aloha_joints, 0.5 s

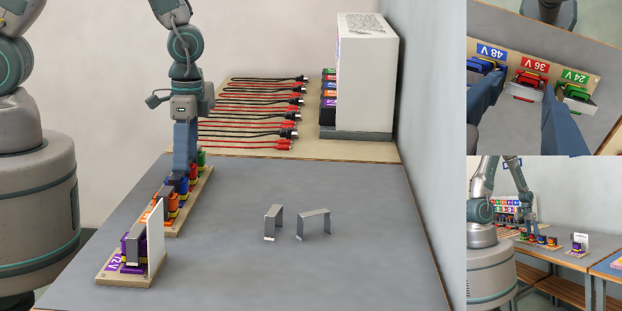R joints 12 22 134 -1 24 12, 404 -80 58, 1 -1 -100, 39 92 -1, 67. Torso joints 163. Camera 152 -1392 481, 25 92 -29, 97 -26 0
[0.205, 0.376, 2.339, -0.019, 0.413, 0.218, 0.75, 0.163]

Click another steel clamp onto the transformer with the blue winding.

[0.278, 0.269, 2.207, -0.014, 0.651, 0.269, 0.83, 0.163]
